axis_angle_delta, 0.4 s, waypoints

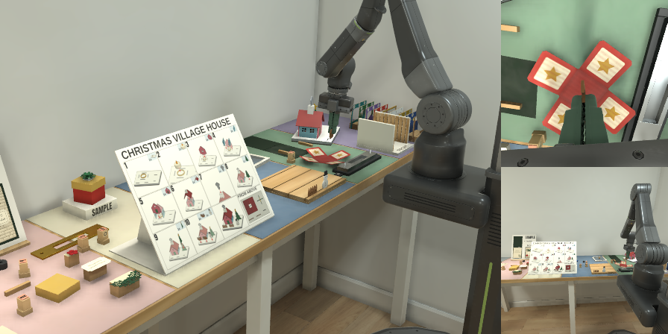R 484 -110 953, 6 2 -100, -97 -23 -7, 2. Base. Camera -585 1718 1580, 58 -74 -34, -78 -62 2

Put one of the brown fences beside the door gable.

position: 8.3 -11.6 -2.2; rotation: 0.12 -0.38 0.92 6.3; gripper: 0.0
base: 0.0 0.0 0.0
